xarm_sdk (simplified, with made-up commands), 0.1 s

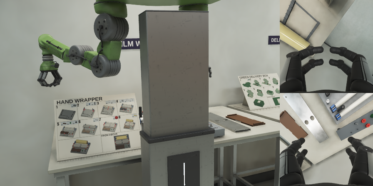R 496 -491 313, 0 0 -100, 56 83 0, 115, tips 19 -65 147, 18 66 147, -18 66 147, -18 -65 147. L 498 493 310, 0 0 -100, -57 82 0, 14, tips 18 15 131, 18 -15 131, -18 -15 130, -18 15 131. Base. Camera -925 398 462, 94 -29 -15, -30 -95 -4
right.set_servo_cartesian([495.9, -491.1, 313.0, -179.8, 0.2, 145.9])
right.set_gripper_position(778)
right.move_thumb(18.7, -65.4, 146.8)
right.move_index(18.4, 66.0, 146.9)
right.move_middle(-18.4, 65.5, 146.9)
right.move_ring(-18.4, -65.3, 147.0)
left.set_servo_cartesian([497.8, 493.4, 310.4, 179.9, -0.1, -145.5])
left.set_gripper_position(92)
left.move_thumb(18.4, 15.0, 130.5)
left.move_index(18.4, -14.7, 130.5)
left.move_middle(-18.4, -14.6, 130.4)
left.move_ring(-18.4, 15.2, 130.6)
base.move(0.0, 0.0, 0.0)

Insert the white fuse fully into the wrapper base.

right.set_servo_cartesian([495.3, -491.5, 313.0, -179.9, 0.1, 145.9])
right.move_thumb(18.7, -65.2, 146.9)
right.move_index(18.4, 65.8, 147.0)
right.move_middle(-18.4, 65.9, 147.0)
right.move_ring(-18.4, -65.0, 147.0)
left.set_servo_cartesian([497.2, 493.0, 310.9, 179.9, -0.1, -145.5])
left.move_thumb(18.4, 15.3, 130.5)
left.move_index(18.4, -14.5, 130.4)
left.move_middle(-18.4, -14.7, 130.3)
left.move_ring(-18.4, 15.3, 130.5)
base.move(8.5, 46.8, 0.1)
